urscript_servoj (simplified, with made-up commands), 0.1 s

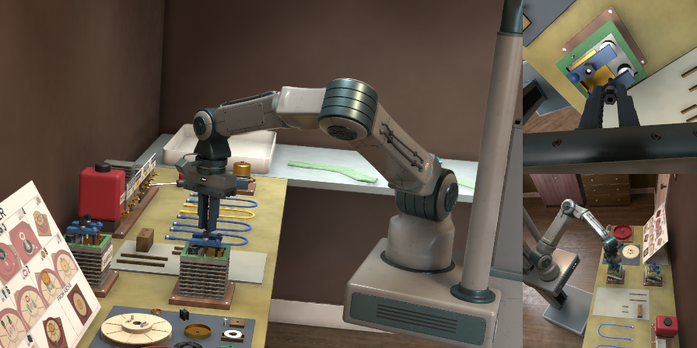R joints -74 57 -80 109 60 72 78, 500 172 982, 0 0 -100, 97 -26 0, 15. Torso joints 541. Base. Camera -163 1778 1533, 31 -92 -24, -94 -34 8
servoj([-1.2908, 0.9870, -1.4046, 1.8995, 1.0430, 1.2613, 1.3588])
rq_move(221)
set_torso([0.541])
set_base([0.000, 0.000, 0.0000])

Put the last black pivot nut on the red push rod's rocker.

servoj([-1.2993, 1.0401, -1.4485, 1.9027, 1.0916, 1.3027, 1.6589])
rq_move(233)
set_base([0.000, 0.000, -0.0001])
